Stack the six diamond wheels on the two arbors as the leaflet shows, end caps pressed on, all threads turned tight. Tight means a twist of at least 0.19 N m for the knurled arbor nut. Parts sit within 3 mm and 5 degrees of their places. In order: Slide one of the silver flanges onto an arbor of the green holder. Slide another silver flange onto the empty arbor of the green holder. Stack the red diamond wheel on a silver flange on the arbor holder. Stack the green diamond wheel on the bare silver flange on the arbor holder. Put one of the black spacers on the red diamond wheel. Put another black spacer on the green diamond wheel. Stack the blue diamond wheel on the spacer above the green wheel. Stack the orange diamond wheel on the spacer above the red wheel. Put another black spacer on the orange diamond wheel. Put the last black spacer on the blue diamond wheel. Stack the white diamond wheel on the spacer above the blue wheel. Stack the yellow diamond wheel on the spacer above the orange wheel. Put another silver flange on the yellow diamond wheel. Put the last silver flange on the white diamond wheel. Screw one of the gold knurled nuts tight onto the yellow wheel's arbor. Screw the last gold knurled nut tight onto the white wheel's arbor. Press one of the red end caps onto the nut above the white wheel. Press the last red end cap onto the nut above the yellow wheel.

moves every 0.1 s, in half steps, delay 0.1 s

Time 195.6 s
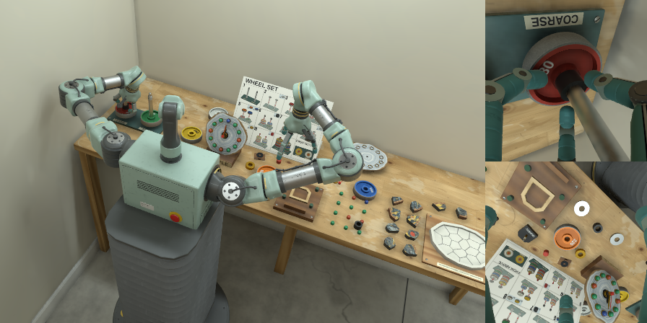C544 R573771556500600500402500518142t500418647i571541647m429541647e605734498 L394828669472590533405478478043t500530646i526486646m474486647e361768601

L504488494
L508470488
L514448480t500504500i504498500m497498500
L518432476500502500500
L520422474500506500500i503498500
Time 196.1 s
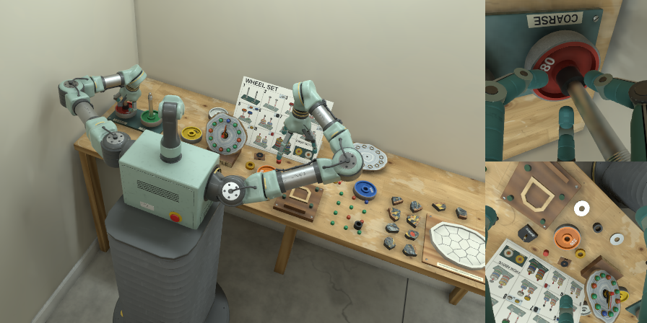C544 R573771556500600500402500518142t500418647i571541647m429541647e605734498 L396825668472590533405479478045t500530646i526485647m473485647e361766600

L520420474498514498500
L524416468496524496500
L530412458494536496500
L538410450492544496500
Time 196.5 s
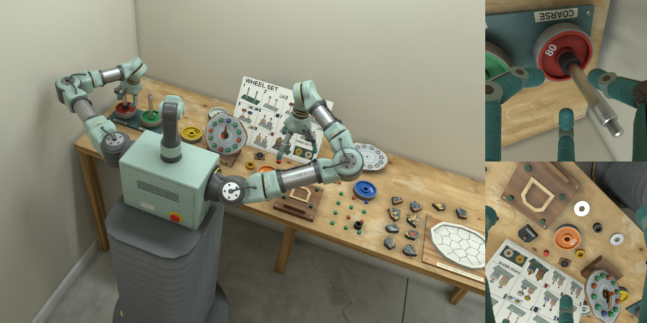C544 R573771556500600500402500518142t500418647i571541647m429541647e605734498 L399813664475591534403479485051t500534646i529483647m471483647e359761599

L544410444490548496500
L548414442490548496500
L550416440490550496500
L550422438490550496500
